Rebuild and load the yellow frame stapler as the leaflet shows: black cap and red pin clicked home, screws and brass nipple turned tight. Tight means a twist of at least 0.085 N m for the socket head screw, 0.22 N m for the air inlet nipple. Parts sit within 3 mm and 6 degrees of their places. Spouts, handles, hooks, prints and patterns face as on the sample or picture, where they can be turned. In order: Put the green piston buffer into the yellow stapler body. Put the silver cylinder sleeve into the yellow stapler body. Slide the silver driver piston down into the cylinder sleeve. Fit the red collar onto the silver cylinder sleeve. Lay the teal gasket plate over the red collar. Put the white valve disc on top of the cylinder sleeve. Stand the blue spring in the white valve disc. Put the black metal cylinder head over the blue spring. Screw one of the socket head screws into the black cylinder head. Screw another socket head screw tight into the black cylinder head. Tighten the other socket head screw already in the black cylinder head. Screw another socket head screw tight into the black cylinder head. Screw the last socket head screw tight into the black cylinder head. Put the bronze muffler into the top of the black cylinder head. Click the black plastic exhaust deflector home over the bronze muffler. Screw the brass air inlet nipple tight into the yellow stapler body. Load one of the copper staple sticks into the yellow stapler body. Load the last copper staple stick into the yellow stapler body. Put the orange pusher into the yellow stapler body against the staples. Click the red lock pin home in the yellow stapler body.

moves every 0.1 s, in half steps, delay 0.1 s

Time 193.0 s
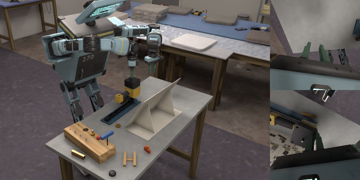C528 R497705695501600501507499600008e439630646 L533718741500600500418500442029e538660818

R497498500500608500500
R497498500500608500500
R497498500503608500500
R498498501503608500500
R498498501502608499500
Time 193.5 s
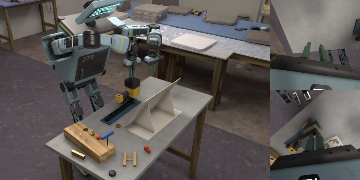C528 R497705695501600501588499547008e439624649 L533718741500600500418500442029e538660818

R498498501502608499500
R500496503503608500500e498468524
R500496503503600500500
R500496503502562499500
R501496502502522499500
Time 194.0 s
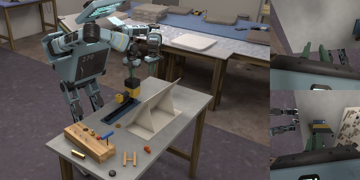C528 R496705694501600500590500457008e438616655 L533718741500600500418500442029e538660818

hold
R501496502500500500500
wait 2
R501496502500454500510
R501498502500410500507
R500498500500394500500
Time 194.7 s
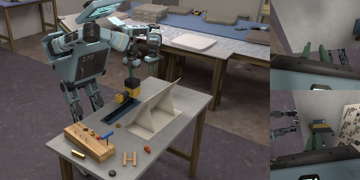C528 R497705695501600501593500464012e438617655 L533718741500600500418500442029e538660818

R499502498499392498500
R499502498499392498500
R499502498498394501500
R499500498498394501500
R500500500499392498500
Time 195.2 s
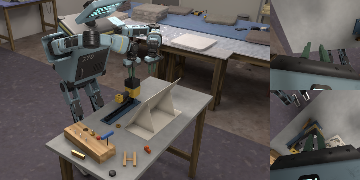C528 R497705695501600501580499560015e439625648 L533718741500600500418500442029e538660818

R500500500499392498500e500516490
R500500500500394500500
R500500500500394500500
R502500499500392500500
R500502500497392500500
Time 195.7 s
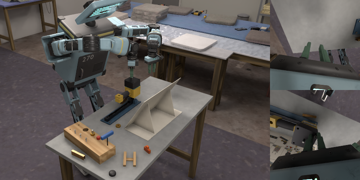C528 R497704695501600501492499600015e439631645 L533718741500600500418500442029e538660818

R500502500499394498500
R498500501500394500500
R500500500500392500500e499510496
R502500499500392500500
R500500500499394498500
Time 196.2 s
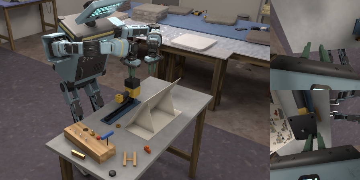C528 R497705695501600501411500546015e439636643 L533718741500600500418500442029e538660818

R500502500499394498500
R499500498498392501500 L500500500
R500500500498392501500
R500500500500394500500
R500500500500394500500e502510499
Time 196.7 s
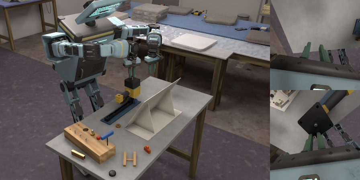C528 R497705695501600501414501449015e439640642 L533718741500600500418500442029e538660818

R500500500499392498500
R498500501499392498500
R500500500500394500500
R500500500498392501500
R500502500498400501500e501502502
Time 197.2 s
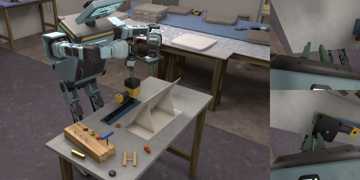C528 R497704695501600501497501400015e439644641 L533718741500600500418500442029e538660818

R500502500500438500500
R500500500500478500500
hold
hold
R500500500500546500485
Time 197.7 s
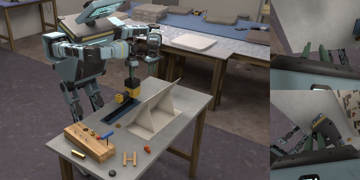C528 R496705694500600501544500410015e439644641 L533718741500600500418500442029e538660818

R500500500500590500500
R502500499500606500500
R502500496500608500500
R502500496500610500500
R502500496500610500500e498484501
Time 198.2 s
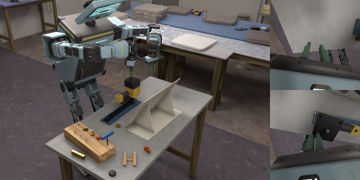C528 R496705695500600501473501404008e439643642 L533718741500600500418500442029e538660818

R501500494500610500500
R501500494500610500500
R501500494500608500500
R500500493500608500500
R500500493500610500500e497480502
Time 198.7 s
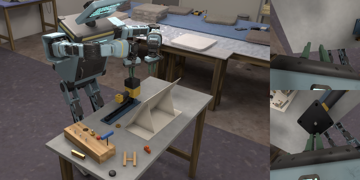C528 R497705695501600501404501471008e439639643 L533718741500600500418500442029e538660818

R500500493500610500500
R498500494498610501500
R498500494498610501500
R498500494501608502500
R496498495501608502500e496478505
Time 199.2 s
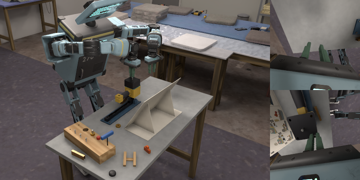C528 R497705695501600501425501567008e439635644 L533718741500600500418500442029e538660818

R496498495501610502500
R496498495500610503500
R495498496500608503500
R495498496501608502500e500472513
R496498498501610502500
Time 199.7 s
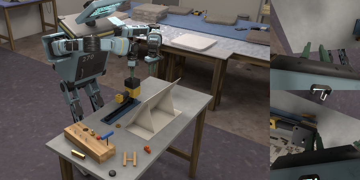C528 R497705695501600501516499599008e439630646 L533719741500600500418500442029e538660818

R496498498501610502500
R497498500501608502500
R497498500501608502500
R497498500501608502500
R498498501501608502500
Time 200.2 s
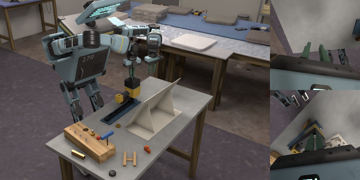C528 R497705694501600501592499538008e439623649 L533718741500600500418500442029e538660818

R498498501501608502500
R500496503502600499500
R501496502500562500500
R501496502500522500500
hold
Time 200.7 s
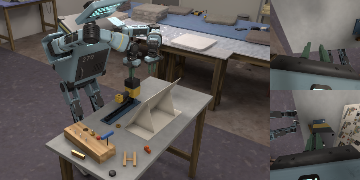C528 R496705694501600500589500454008e438617654 L533718741500600500418500442029e538660818

R501496502502500499500
hold
R501496502502492499510
R501498502500454500507
R500498500500414500500
R500502497500396500500
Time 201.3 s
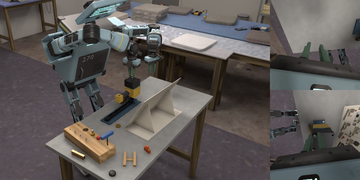C528 R497704695501600501594500465017e438618653 L533718741500600500418500442029e538660818

R500502497499394498500
R499500498499394498500e499522483
R500500500499392498500
R500500500500392500500
R500502500498392501500
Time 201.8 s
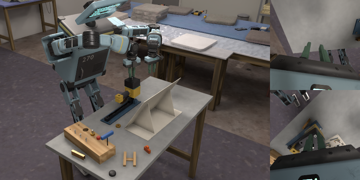C528 R497704694501600501580499560015e438625648 L533718741500600500418500442029e538660818

R499502498497392500500e501518492
R500500500499392498500
R500500500500394500500
R500502500500394500500
R500500500500392500500
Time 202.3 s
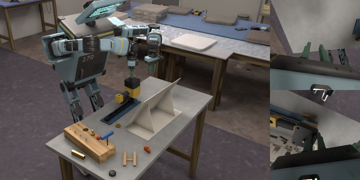C528 R497705694501600501492499600015e439631645 L533718741500600500418500442029e538660818

R500500500499392498500e501516494
R500500500499394498500
R498500501498394501500
R500502500498392501500
R500500500500392500500
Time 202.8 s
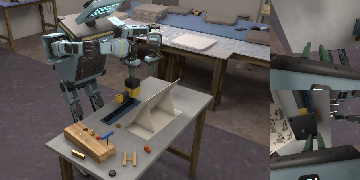C528 R496705694501600501411500546015e439637643 L533718741500600500418500442029e538660818

R499500498500392500500e499508496
R500500500500392500500
R500500500500394500500
R500500500499394498500
R500500500499392498500
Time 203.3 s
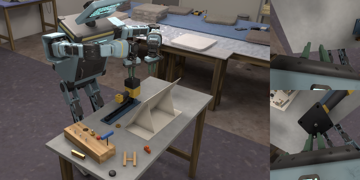C528 R497704694501600501414501449015e439640642 L533718741500600500418500442029e538660818

R500500500500392500500
R500502500498392501500e501506502
R500500500498392501500
R500500500500392500500
R500502500500400500500
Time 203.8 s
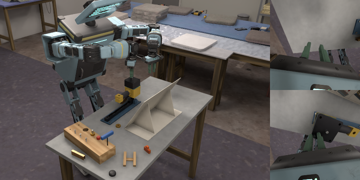C528 R497704694501600501498501400015e439643642 L533718741500600500418500442029e538660818

R500500500499438498500
R500500500500478500500
R500500500
hold
R500500500500508500485
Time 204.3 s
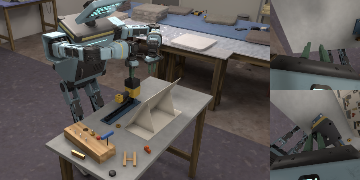C528 R497705694501600501545501410015e439645641 L533718741500600500418500442029e538660818

R500500500500546500500
R502500499500586500500
R502500496500604500500e500482503
R502500496500608500500
R502500496500610500500
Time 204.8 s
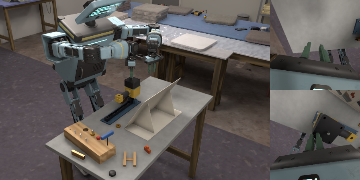C528 R496705695501600501494501400009e439643642 L533718741500600500418500442029e538660818

R502500493500610500500
R502500493500610500500
R502500493500610500500
R501500492500610500500
R501500492500610500500e497478502
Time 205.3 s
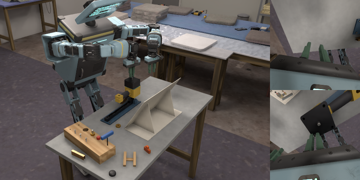C528 R497705695501600501412501452009e439641642 L533718742500600500418500442029e538660818

R498500491498612501500
R498500491498610501500
R498500491498610501500
R497500492500610503500
R497500492501610502500
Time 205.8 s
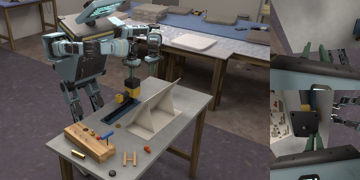C528 R497705695502600501413501549008e439636643 L533718741500600500418500442029e538660818

R497500492500610503500
R495498494500610503500e498476507
R495498494500610503500e497470510
R494498495500610503500
R495498496500610503500
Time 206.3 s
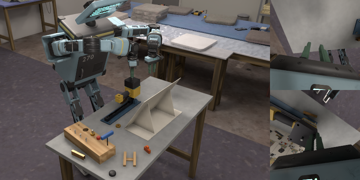C528 R497705695501600501496499600008e439631645 L533719741500600500418500442029e538660818

R495498496501608502500
R495498496501608502500
R496498498501610502500
R496498498501610502500
R497498500501610502500e498472517
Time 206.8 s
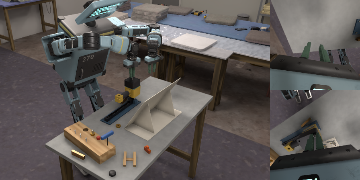C528 R497705694501600501582498557008e439626648 L533718741500600500418500442029e538660818

R497498500501608502500
R498498501501608502500
R498498501501600502500
R500498500500564500500
hold
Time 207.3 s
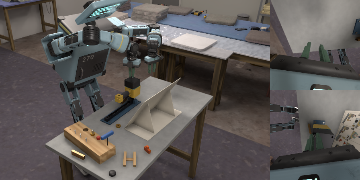C528 R496705694501600501592500462008e438619653 L533718741500600500418500442029e538660818

hold
hold
R500498500500454500510
R500498500500410500506
R499500498500394500500
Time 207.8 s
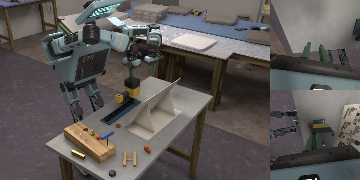C528 R496705694501600501593499464017e438619652 L533718741500600500418500442029e538660818

R500500500499394498500e502520486
R500500500499392498500
R500500500497392500500
R499506498498392501500
R500500500500392500500
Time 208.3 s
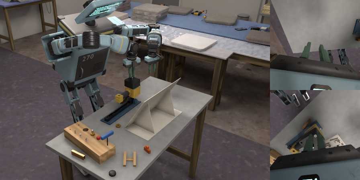C528 R496705694501600501580499560014e438625648 L533719741500600500418500442029e538660818

R500500500500392500500
R500500500499392498500
R500500500499394498500
R500500500500394500500
R500500500498392501500e502514496
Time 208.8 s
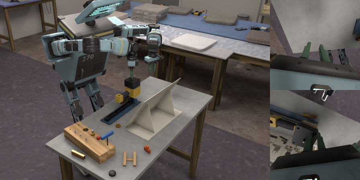C528 R497705694501600501492499600014e439632644 L533718741500600500418500442029e538660818

R500502500499392498500
R500500500499392498500
R499500498500392500500
R500500500500392500500
R500500500498392501500e502510499
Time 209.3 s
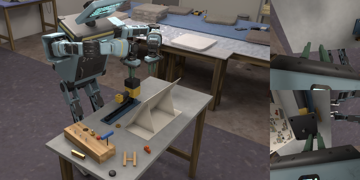C528 R497704694501600501411501545014e439637643 L533718741500600500418500442029e538660818

R500500500497392500500
R500500500500394500500
R500500500500394500500
R500502500500392500500
R500502500500392500500e499506498
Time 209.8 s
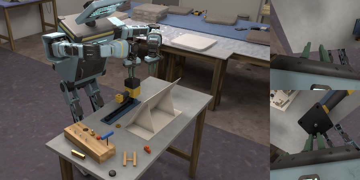C528 R497704694501600501414501449014e439641642 L533718741500600500418500442029e538660818

R498502501500392500500
R497500500497392500500
R497500500497392500500
R500500500500392500500
R500500500500400500500
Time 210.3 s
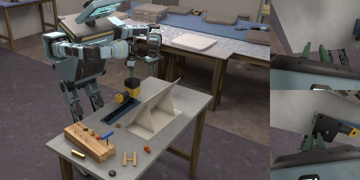C528 R496705694501600500499500400014e439643641 L533718741500600500418500442029e538660818

R500500500500438500500
R500500500500478500500
hold
hold
R500500500500544500485
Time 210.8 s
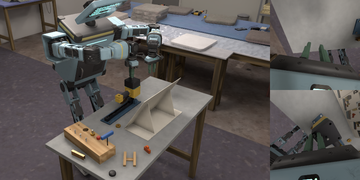C528 R496704694501600501545501411014e439645641 L533718741500600500418500442029e538660818

R500500500500586500500
R500500500500600500500e502488503
R502500496500604500500
R504500495500604500500
R502500493500604500500
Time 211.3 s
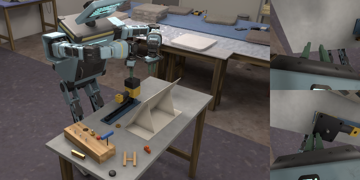C528 R496705695501600501478501403008e439643641 L533718741500600500418500442029e538660818

R502500493500604500500e500486503
R501500492500604500500
R501500492500604500500
R500500490498606501500
R500500490498606501500e498480504
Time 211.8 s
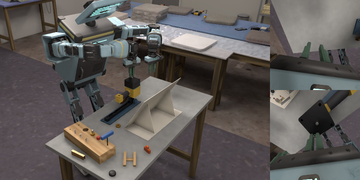C528 R497705696501600502407502462008e439641642 L533718742500600500418500442029e538660818

R498500491498604501500e498480504
R497500490498604501500e497482502
R497500490500604503500e497482502
R496500491500604503500
R496500491500604503500
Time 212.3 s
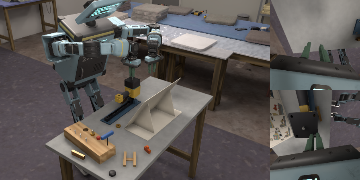C528 R497705695501600502417500555008e439636643 L534718741500600500418500442029e538660818

R494500492500604503500
R494500492500606503500
R492498493500604503500
R494498495500604503500e497472510
R494498495500604503500
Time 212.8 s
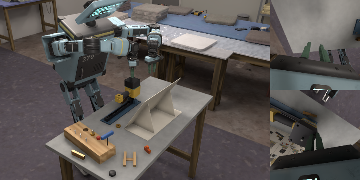C528 R497705695502600501498499600008e439632644 L534718741500600500418500442029e538660818

R495498496500604503500
R495498496500604503500
R498498497501606502500
R498498497501606502500
R498498497501598502500
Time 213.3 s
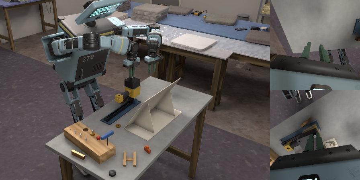C528 R497705695501600501581498559009e438626647 L533718741500600500418500442029e538660818

R499498496498562501500
R498498497498524501500
hold
hold
R498498497500546500500e497482510
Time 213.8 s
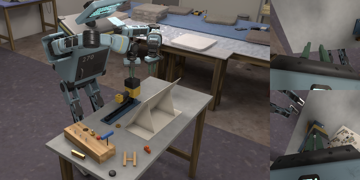C528 R497705695501600501599499515008e438623649 L533718741500600500418500442029e538660818

R499498498501584502500
R499498498501564502500
hold
R499498498500506500500
hold
